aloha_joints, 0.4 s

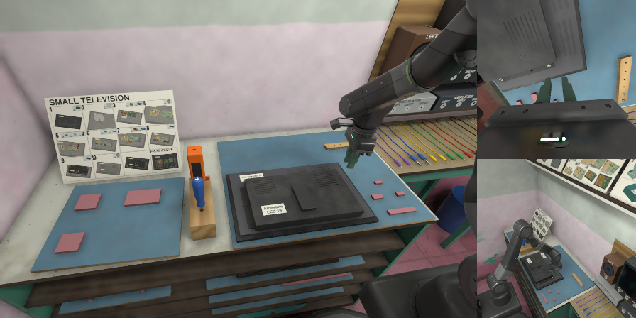R joints -6 40 95 0 44 -72, 521 -13 98, 0 0 -100, 98 -20 0, 21. Torso joints 474. Base. Camera -12 459 637, 74 -12 -66, -16 -99 0
[-0.112, 0.704, 1.664, 0.005, 0.772, -1.260, 0.19, 0.474, 0.000, 0.000, 0.000]

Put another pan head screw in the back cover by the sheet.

[-0.059, 0.745, 1.563, 0.006, 0.833, -0.826, 0.19, 0.474, 0.000, 0.000, 0.000]
